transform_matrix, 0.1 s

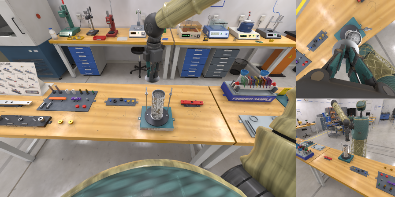R 638 -184 414, 0 1 -100, -96 -27 0, 13. Base. Head -15 46. Camera 127 -22 782, 67 -18 -72, -26 -97 0
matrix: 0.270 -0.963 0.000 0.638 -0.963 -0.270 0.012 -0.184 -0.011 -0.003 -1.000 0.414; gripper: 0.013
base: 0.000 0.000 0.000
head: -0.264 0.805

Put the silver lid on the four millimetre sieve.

matrix: 0.270 -0.963 -0.005 0.621 -0.963 -0.270 0.005 -0.214 -0.006 0.004 -1.000 0.383; gripper: 0.000
